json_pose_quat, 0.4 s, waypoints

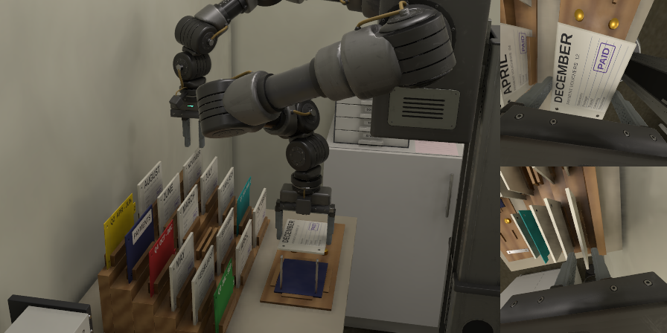R 595 -220 246, 0 0 -100, 100 2 0, 28. L 269 -11 117, 0 0 -100, -100 -2 0, 104. Base. Camera 101 1290 830, 21 -90 -38, -98 -22 0
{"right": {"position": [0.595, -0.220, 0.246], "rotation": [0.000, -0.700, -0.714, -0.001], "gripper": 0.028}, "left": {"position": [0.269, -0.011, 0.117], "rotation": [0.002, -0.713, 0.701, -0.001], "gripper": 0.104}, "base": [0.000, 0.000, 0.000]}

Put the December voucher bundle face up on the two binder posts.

{"right": {"position": [0.594, -0.220, 0.227], "rotation": [0.001, -0.700, -0.714, -0.002]}, "left": {"position": [0.270, 0.006, 0.113], "rotation": [-0.004, -0.713, 0.702, 0.002], "gripper": 0.094}}
